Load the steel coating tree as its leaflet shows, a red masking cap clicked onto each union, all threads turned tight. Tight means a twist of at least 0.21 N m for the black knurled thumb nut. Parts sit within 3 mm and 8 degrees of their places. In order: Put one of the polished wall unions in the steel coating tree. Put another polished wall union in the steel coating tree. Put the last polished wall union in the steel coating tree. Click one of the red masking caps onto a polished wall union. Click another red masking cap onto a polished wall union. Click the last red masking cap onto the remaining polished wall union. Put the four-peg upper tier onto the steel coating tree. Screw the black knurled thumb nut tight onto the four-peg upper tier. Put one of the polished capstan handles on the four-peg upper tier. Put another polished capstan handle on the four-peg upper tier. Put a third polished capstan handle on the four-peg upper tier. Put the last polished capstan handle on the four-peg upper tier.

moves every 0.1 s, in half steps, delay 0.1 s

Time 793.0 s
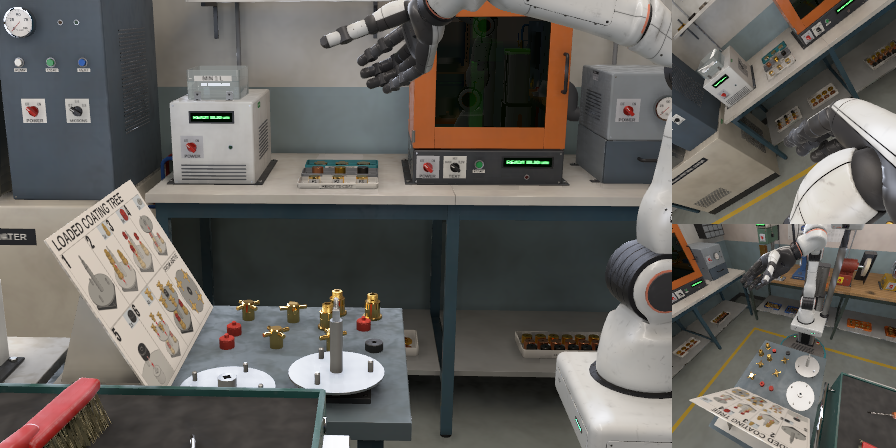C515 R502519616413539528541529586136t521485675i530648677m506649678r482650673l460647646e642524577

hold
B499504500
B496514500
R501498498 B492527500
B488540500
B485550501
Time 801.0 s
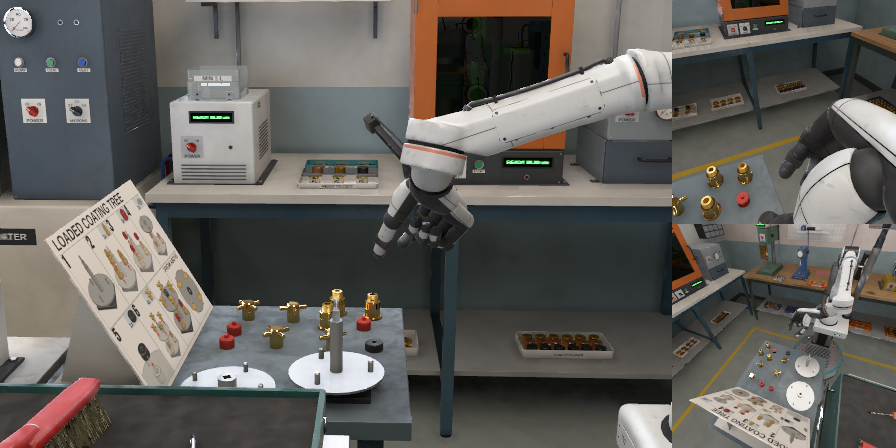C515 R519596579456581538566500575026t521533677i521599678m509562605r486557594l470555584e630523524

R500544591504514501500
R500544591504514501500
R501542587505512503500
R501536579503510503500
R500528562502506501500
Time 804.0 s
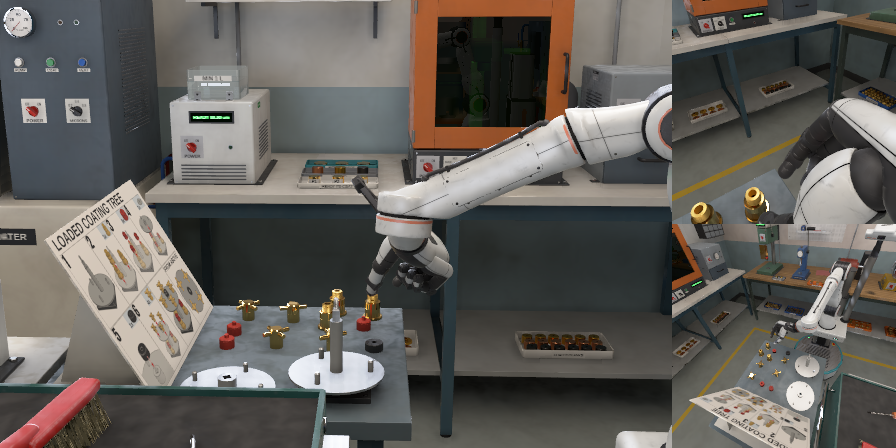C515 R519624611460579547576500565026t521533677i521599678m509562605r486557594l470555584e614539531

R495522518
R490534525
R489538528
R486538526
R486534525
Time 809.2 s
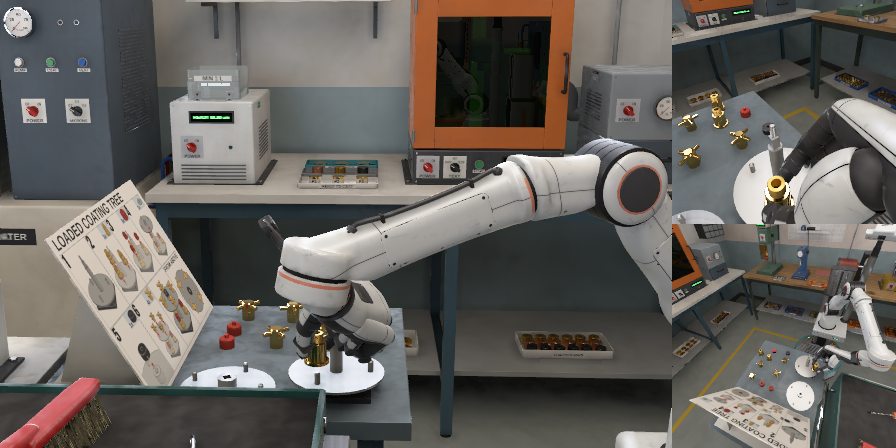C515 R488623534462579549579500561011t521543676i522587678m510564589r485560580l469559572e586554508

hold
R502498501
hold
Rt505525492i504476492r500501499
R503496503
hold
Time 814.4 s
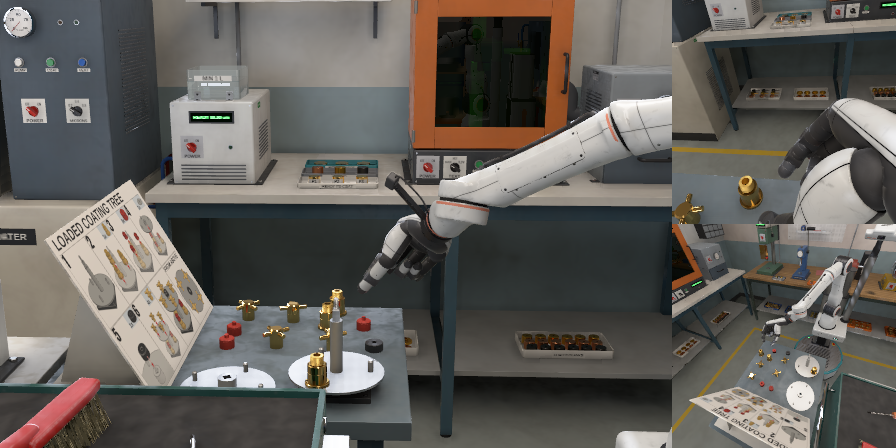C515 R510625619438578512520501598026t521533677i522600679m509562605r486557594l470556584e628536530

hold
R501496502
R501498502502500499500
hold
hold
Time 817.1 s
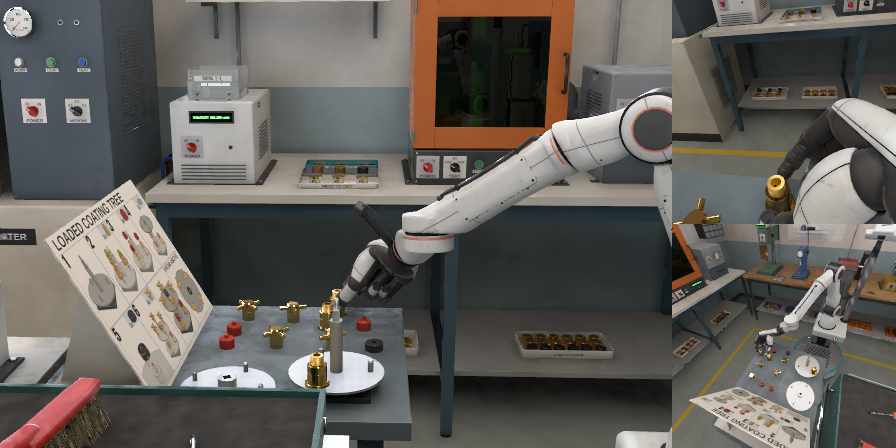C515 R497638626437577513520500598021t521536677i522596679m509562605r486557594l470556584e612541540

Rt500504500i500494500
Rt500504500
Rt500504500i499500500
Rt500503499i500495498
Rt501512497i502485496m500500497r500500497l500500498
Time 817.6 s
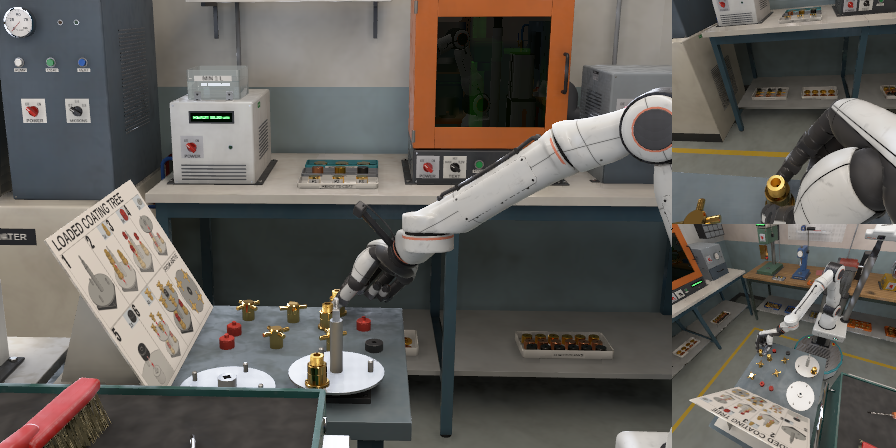C515 R497638626437577513520500598013t522542677i522590678m509562605r486557594l470556584e612541540

Rt502521494i504477493m500499495r500500496l501500496
R500494500t502524492i504475491r500500496
R499478498t502526492m500500495r500500496l501501496
R501458498i504476492m500500495r500500496l501501496
R504446491r500501496
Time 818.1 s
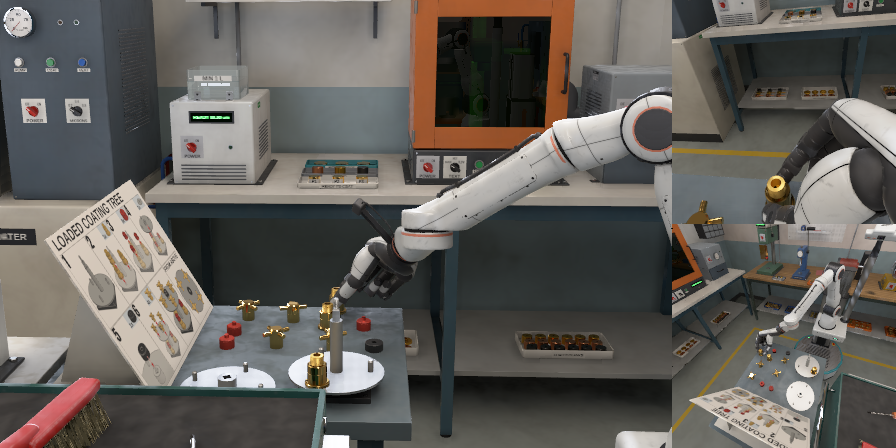C515 R496635626437577513520500598010t521543676i522587678m509562599r486557588l470556579e612541539

R507444479m500500496r500501496l500501497
R509444456t503525492m500500496r500501496l500501497
R511446433
R514454415500498500500m500500496r499501497l500501497
R515464409
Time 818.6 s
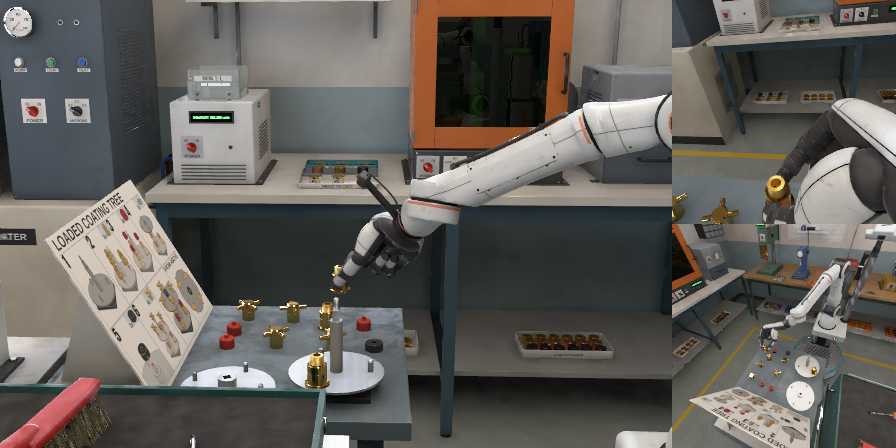C515 R498621615437577513520499598010t521543676i522587678m510562593r486558583l470558574e621537533

R515472405i504475491m500501497r499502498
R517476402498498501500
R516482400498496501500m500502498r500502499l500501499
R516488400
R514496401
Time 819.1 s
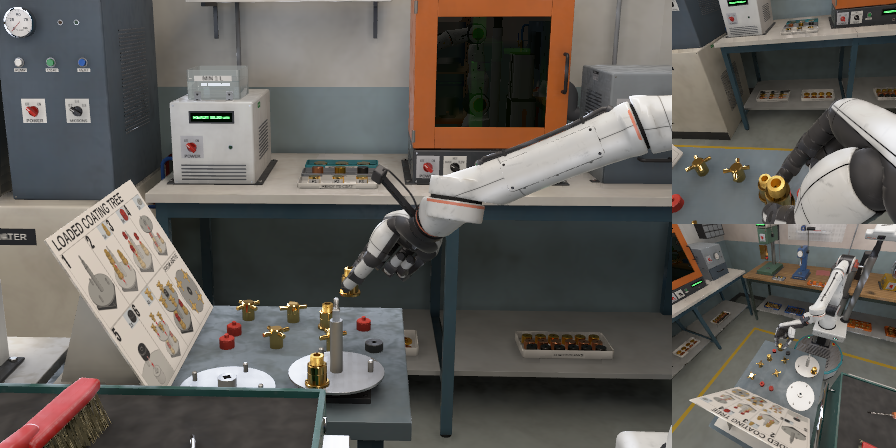C515 R503615589436576513519499598011t521543676i522587678m510564589r486560580l469559572e634535525

R514500401498496499500
R516508400
R516514400
R515518403
R515518409498496499500
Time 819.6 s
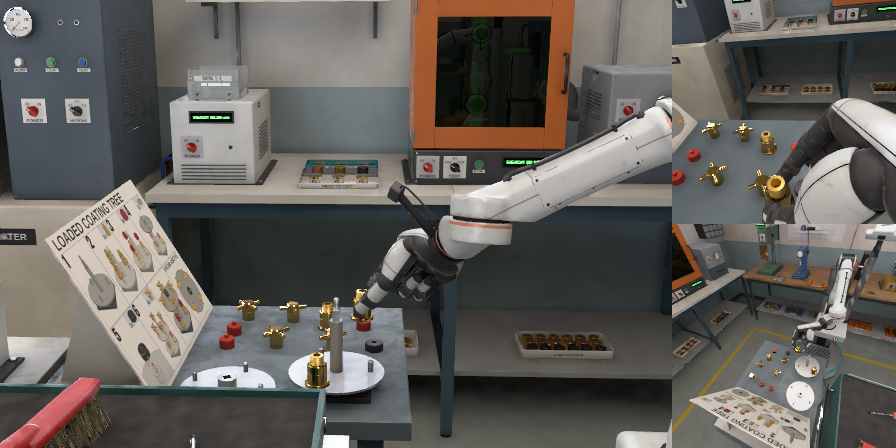C515 R507616562436576512518499598011t521543676i522587678m510564589r486560580l469560572e642535523

R512518422
R510520437
R506524461
R504526482
R501516496
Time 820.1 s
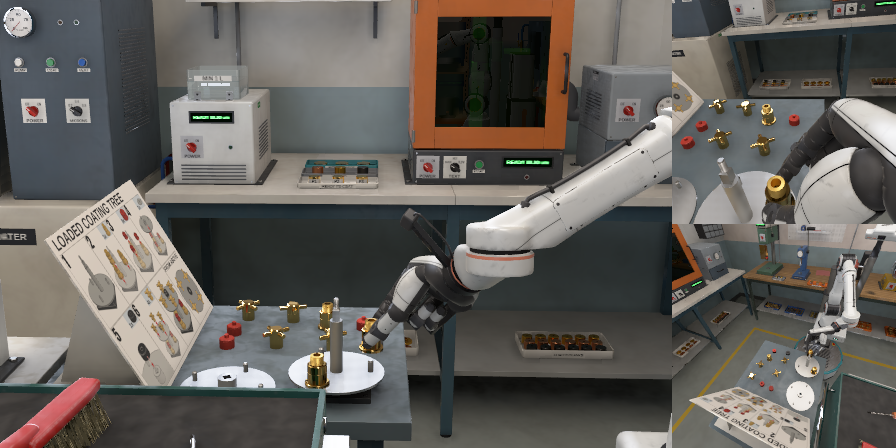C515 R510622546437577512517500598011t521543676i522587678m510564589r486560580l469560572e641535524

R500504500500498500500
hold
R502498501
hold
Rt504525492r500501499
hold
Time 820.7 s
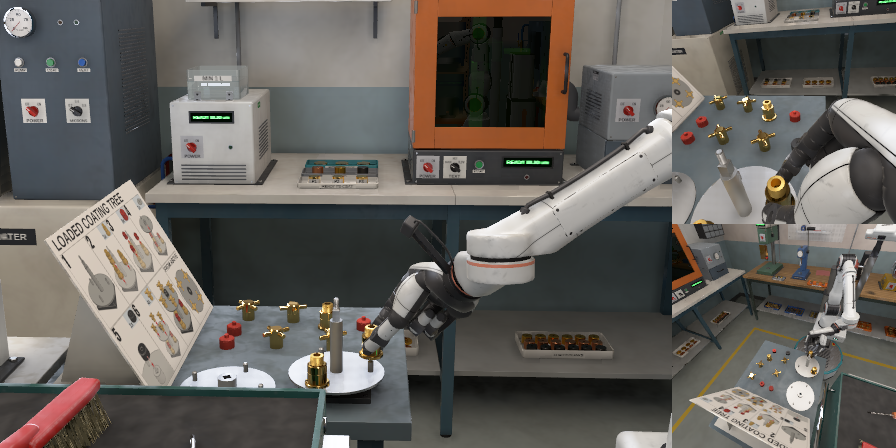C515 R510624545437577511517500599011t521543676i522587678m510564589r486560580l469560572e640535524

R502498501
hold
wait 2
R501506502
R501512502
R501514502
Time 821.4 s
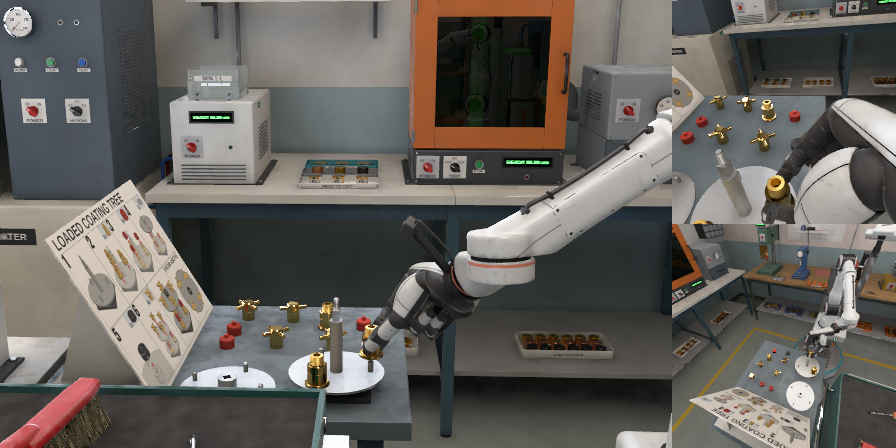C515 R510624545437577511517500599011t521543676i522587678m510564589r486561579l469560572e640535524

R502514501
R502516501
R502516501
R501514502
R501512502
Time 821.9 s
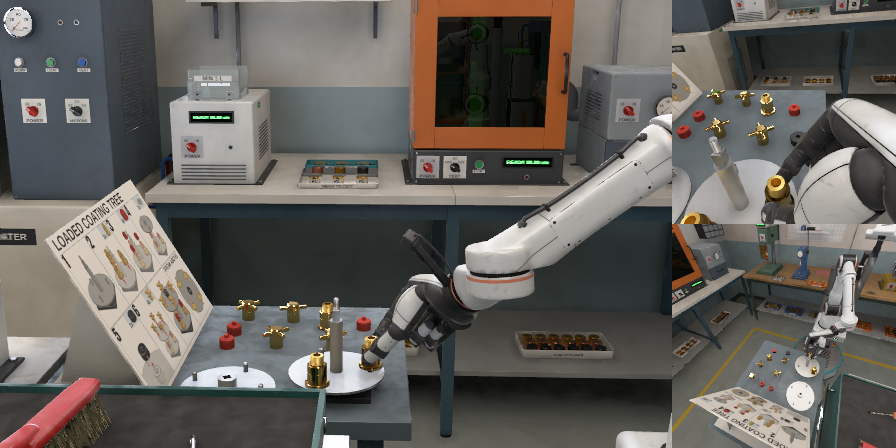C515 R510629546437577511516500599011t522543676i522587678m510564589r486561579l469560572e638535523

R502508501
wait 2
Rt502513497i502488497
Rt499500500i500499500
R500498500t500499500i500501500
R500496500t500499500i500501500
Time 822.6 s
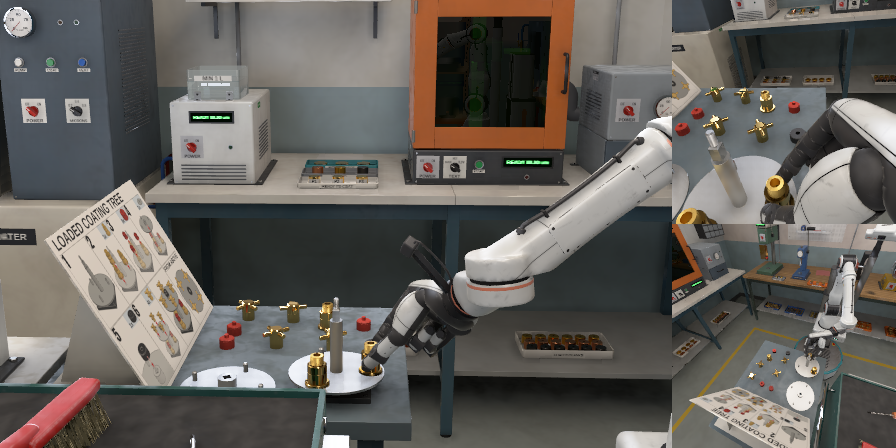C515 R510631546437577511517500599013t522541677i522588679m510564589r486561579l469560572e637535523

Rt500499500i499502500
R502492501t500498500i499502500
R514482498t500492499i499510499m500498506r500498505l501498505
R524468496t500492500m500499506l500498504
R528452496t500495500m499499511r500497510l501497508
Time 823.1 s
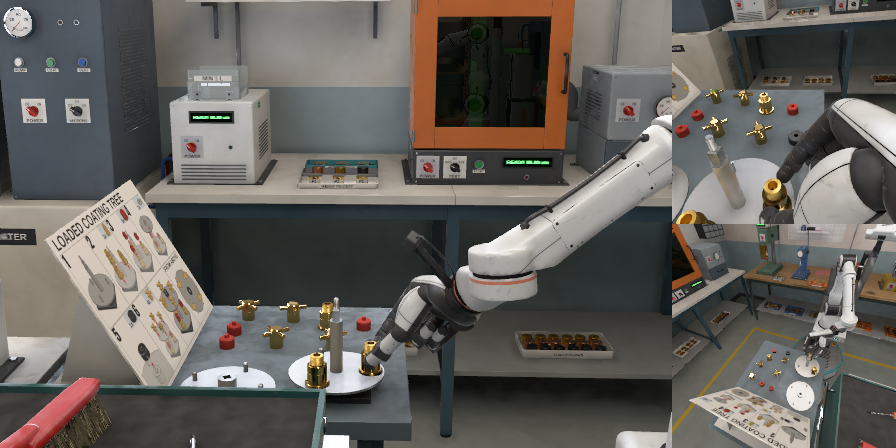C515 R512628545437577511517500599022t522536676i521596678m510563592r486560582l469558574e639535523

R522444498t500499500m499499508l500499505
R511454509m500498506r499500505l500500504
R500470523499498498500m500499505r500500503l500500502
R490486548m500500503r500500503l501500502
R488498572500498500500m500501503l501500502
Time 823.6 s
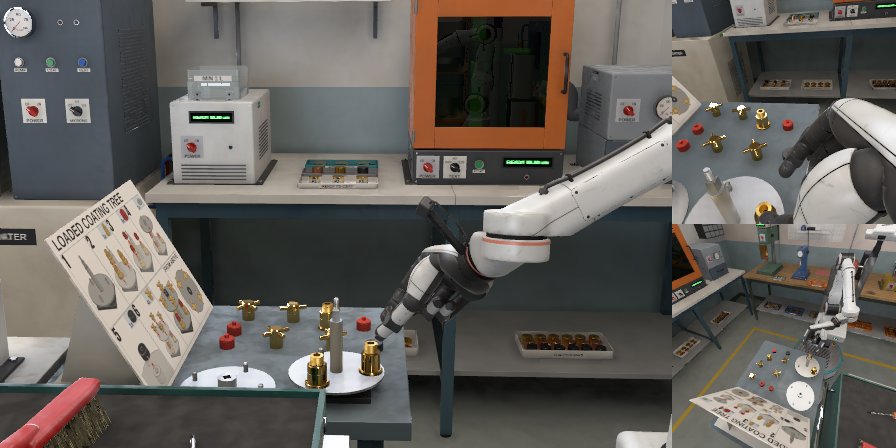C515 R515617548437577510515500599026t522533676i521600678m509560603r486558591l469557581e648535525

R485508591500498500500r500500502l501500502
R486512601500498500500
R483514606l500499501
R484514608502498501500l500499501
R484514608502498501500
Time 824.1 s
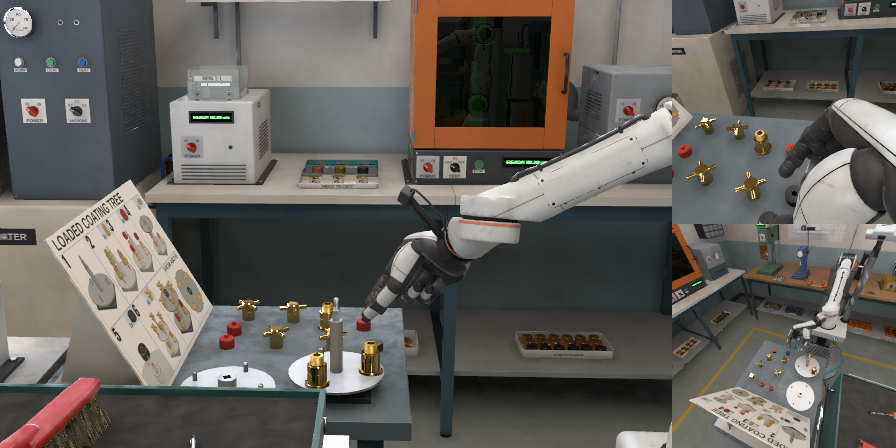C515 R510620573437578507513501599026t522533676i521600678m509561605r486558594l469556584e645535523

R485514606
R486516601502500499500
R487514597
R489510580502500501500
R492506556
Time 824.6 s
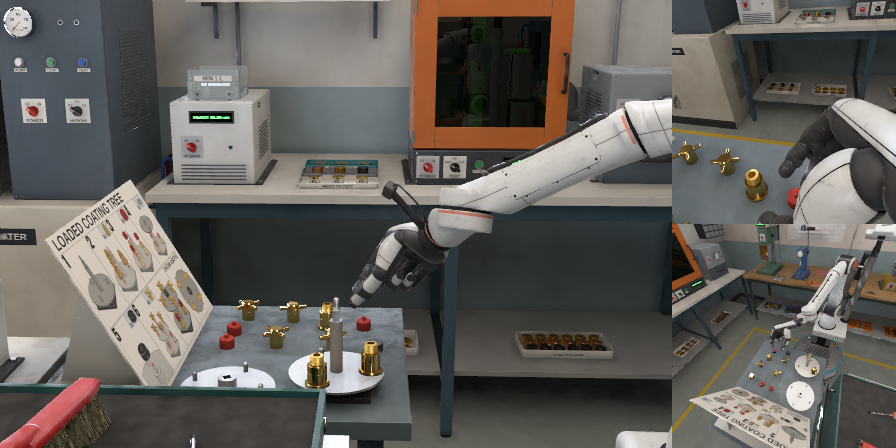C515 R505624600438578506510501600026t522533676i521600678m509561605r486558594l469555584e633535526

R498502530
hold
hold
hold
hold
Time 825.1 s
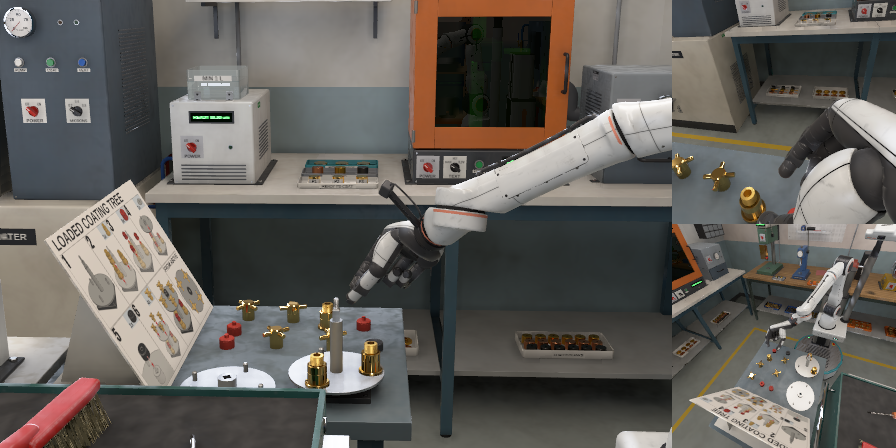C515 R504625606437578506510500600026t522533676i521600678m509561605r486558594l469555584e630535528

hold
R499500498
hold
hold
hold
R490508503
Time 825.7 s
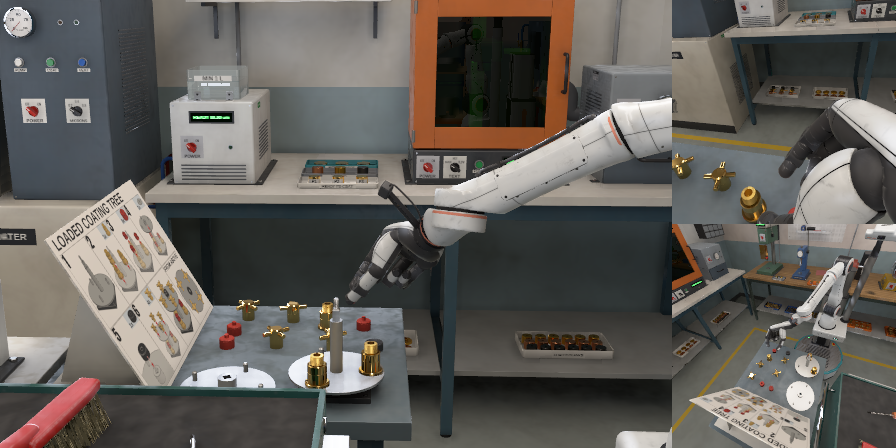C515 R504625606437577507510500599026t522533676i521600678m509561605r486558594l469555584e630535528

R481518505
R471530508
R465534509
R465536509
R471534506
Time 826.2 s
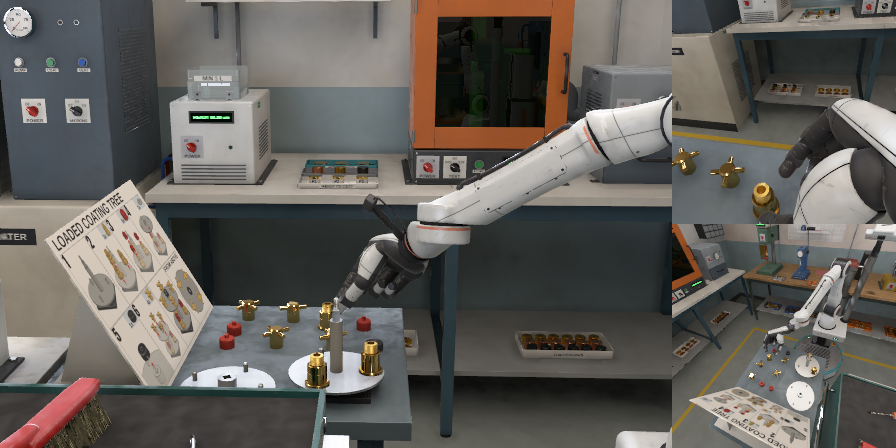C515 R497632608437578506510500600026t522533676i521600678m509561605r486558594l469555584e622537532

R478526502
R484518500
R492508500
hold
hold
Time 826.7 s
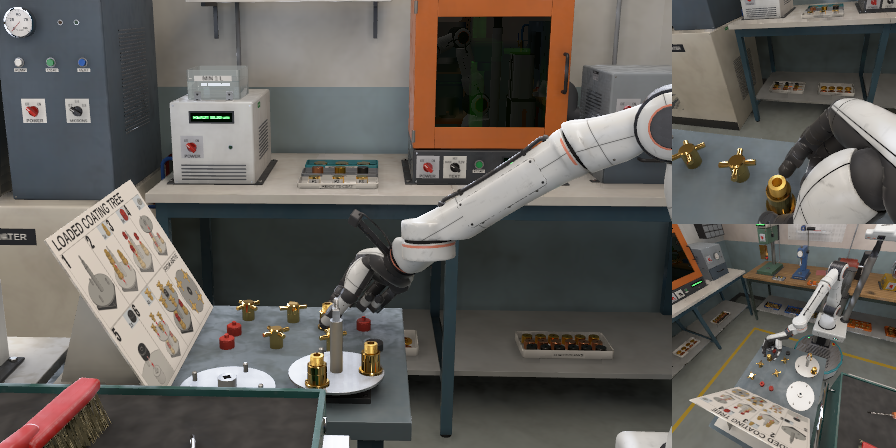C515 R492638608437578507510500599026t522533676i521600678m509561605r486558594l469555584e614539535

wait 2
Rt500504500i500496500
hold
Rt500504500i500496500
Rt500503500i500496500
Rt500503500i500496500
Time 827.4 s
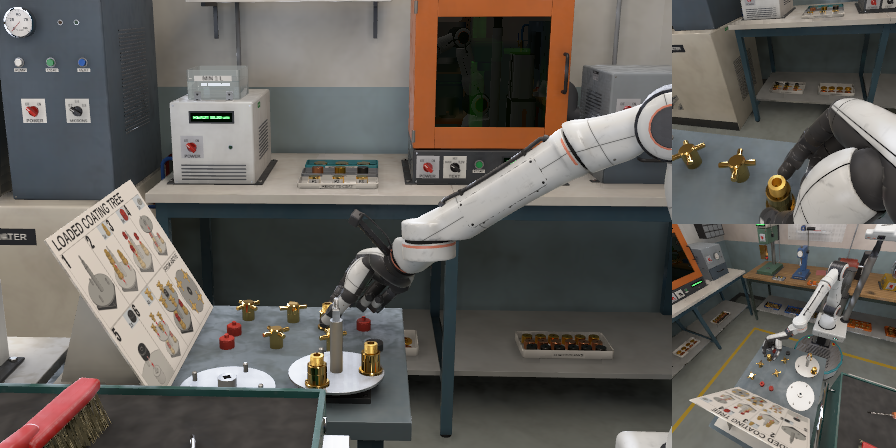C515 R492638608437577507510500599020t522537676i521597678m509561605r486558594l469555584e614539535

Rt500503500i500496500
Rt500503500i500496500
Rt499503500i500496500
Rt499503500i500495500
Rt499503500i500495500
